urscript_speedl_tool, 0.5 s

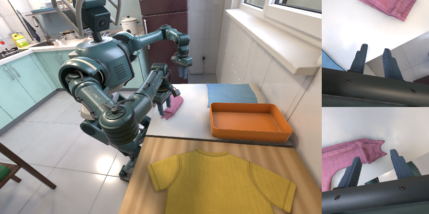R -32 455 555, 1 100 4, -54 4 -84, 56. L 90 420 825, -2 100 -3, -57 2 82, 30. Base. Camera 1269, -7 62 78, 99 12 0

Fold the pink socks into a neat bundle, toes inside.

speedl(in_tool([0.000, 0.000, 0.000, 0.00, 0.00, 0.00]), a=5) # right
rq_move(124) # right
speedl(in_tool([-0.055, -0.026, -0.017, 0.02, 0.02, -0.13]), a=5) # left
rq_move(184) # left
set_base([0.000, 0.000, 0.000])
